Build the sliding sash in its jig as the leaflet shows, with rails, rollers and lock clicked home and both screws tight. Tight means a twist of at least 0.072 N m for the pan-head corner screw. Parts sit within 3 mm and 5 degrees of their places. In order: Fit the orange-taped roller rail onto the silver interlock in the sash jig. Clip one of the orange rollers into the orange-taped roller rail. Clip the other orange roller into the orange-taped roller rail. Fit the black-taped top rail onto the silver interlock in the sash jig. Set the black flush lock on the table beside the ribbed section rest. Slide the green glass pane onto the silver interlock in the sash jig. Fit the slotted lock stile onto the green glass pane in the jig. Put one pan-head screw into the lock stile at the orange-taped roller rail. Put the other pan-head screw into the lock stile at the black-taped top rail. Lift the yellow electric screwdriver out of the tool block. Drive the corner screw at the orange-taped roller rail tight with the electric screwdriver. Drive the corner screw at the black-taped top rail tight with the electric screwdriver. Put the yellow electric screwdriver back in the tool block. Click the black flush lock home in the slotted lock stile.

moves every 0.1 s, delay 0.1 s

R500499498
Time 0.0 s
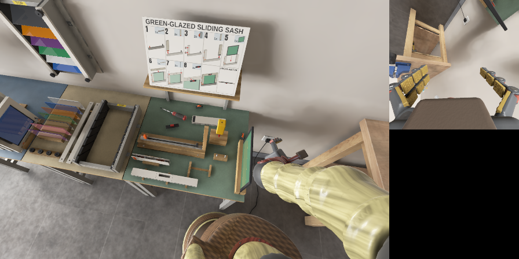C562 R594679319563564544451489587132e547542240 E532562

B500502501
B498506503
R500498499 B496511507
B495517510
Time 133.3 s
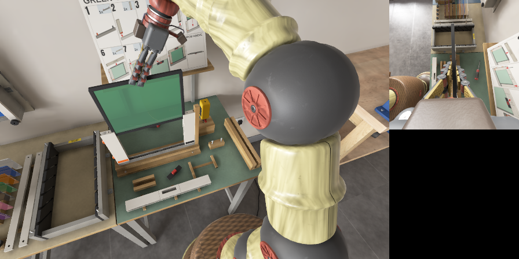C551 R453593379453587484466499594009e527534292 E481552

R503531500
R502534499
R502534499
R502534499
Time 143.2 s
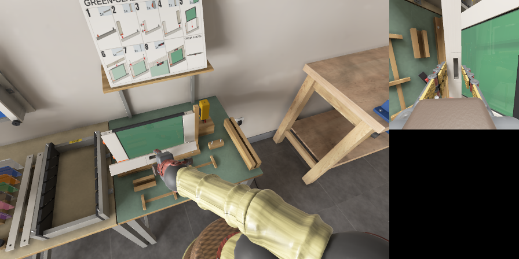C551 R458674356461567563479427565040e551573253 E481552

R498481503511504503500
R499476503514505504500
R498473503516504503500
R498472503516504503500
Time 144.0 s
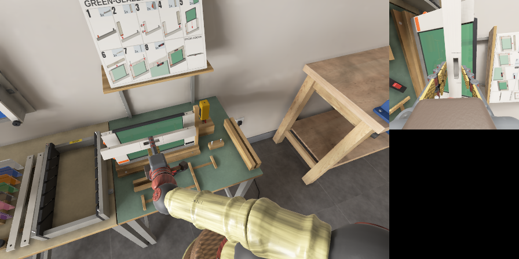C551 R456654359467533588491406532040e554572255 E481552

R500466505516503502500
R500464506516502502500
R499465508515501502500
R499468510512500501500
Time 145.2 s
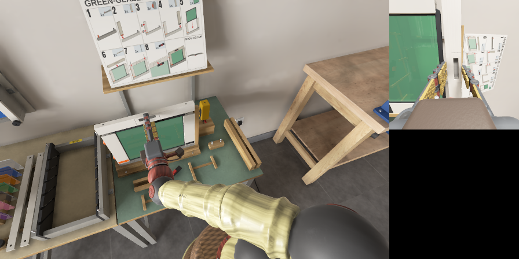C551 R454636371469500595496400499040e544570260 E481552

hold
hold
R501499499
hold
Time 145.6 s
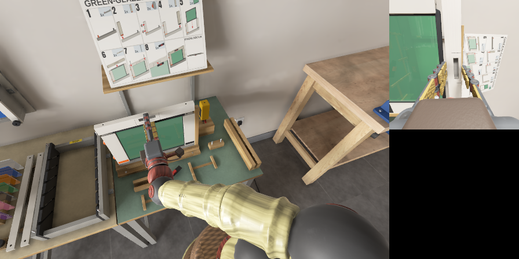C551 R454636371469500595495400499040e543570261 E481552

hold
R502501502500499502500
R503503504500499503500
R503504504500499503500
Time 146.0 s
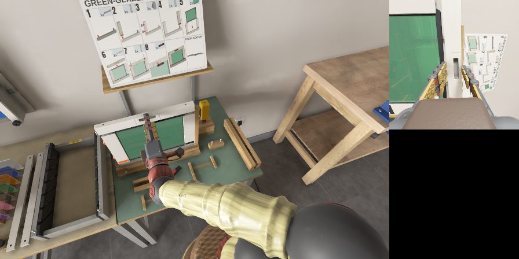C551 R454637372468500595497400499040e543570261 E481552

R503503503
R503504501
R502504499
R502505499
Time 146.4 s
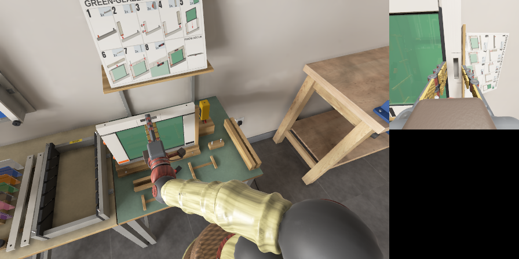C551 R455639373468499595499400499040e541570262 E481552

R502504500
R502502500
Re489486508
Re489486507
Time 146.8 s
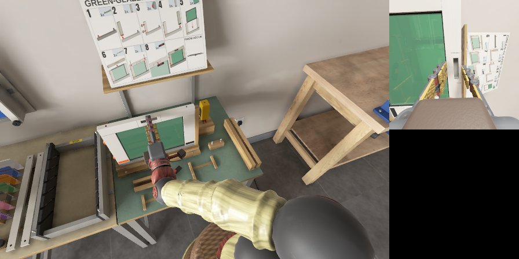C551 R455641373468499595499400499040e539570264 E481552

hold
hold
R502500500499500500516
hold
hold
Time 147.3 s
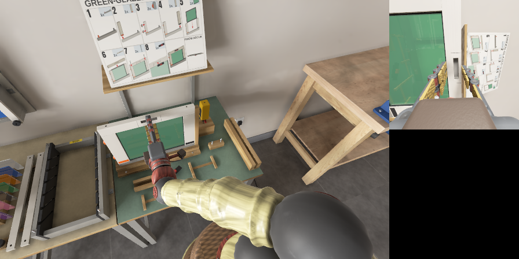C551 R455641373467499595499400499040e538568265 E481552

hold
Re493495505
Re495495505
R502498497
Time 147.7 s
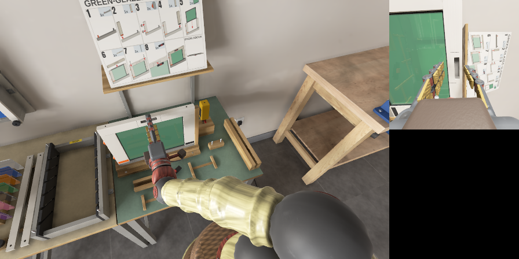C551 R455641373468500595499400500056e537568265 E481552

R505498488
R510499478
R514499475499500501500
R517501480497500503500
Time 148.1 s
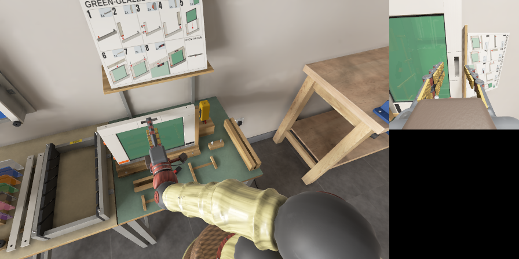C551 R457642368467500595499400500056e540567263 E481552

R523505492493500505500
R528509502489500507466
R532512507486500509500
R535514508485501510500
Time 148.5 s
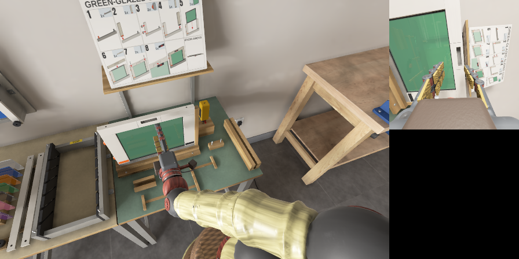C551 R465645364467507594506401510056e548565257 E481552

R536515507484502510500
R535516507484502510500
R533516507484503509500
R532517506484505508500
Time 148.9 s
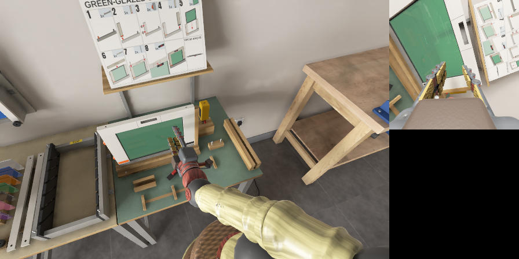C551 R480652368465523591521408532041e553566246 E481552

R527515506485506507500
R522514506487505505500
R520513507487506504500
R521514508486507504500
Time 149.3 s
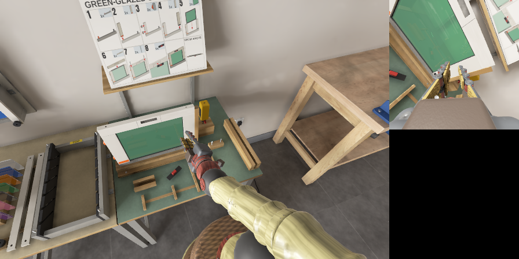C551 R491659371468539586533420549022e552568238 E481552

R521516510484508504500e490502504
R521517511483509503500e488499511
R519516511484508502500
R516513511486507502500
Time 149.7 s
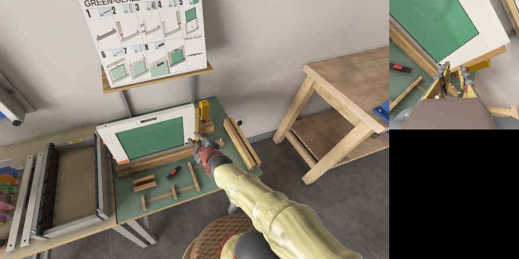C551 R500666375475557578544435562022e547569240 E481552

R515513510487507501500
R514513510487506501500
R513513511487505501500
R514512511487505500500
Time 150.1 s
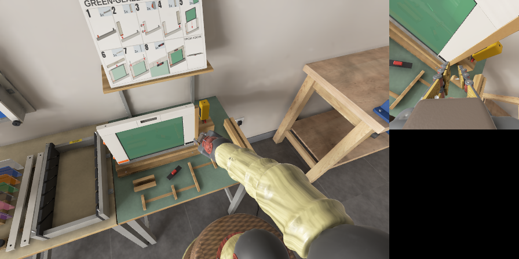C551 R506672379480572566551450570022e541559254 E481552

R516515513485506501500
R517519516484506502500
R519522515483505503500
R520523515483504505500
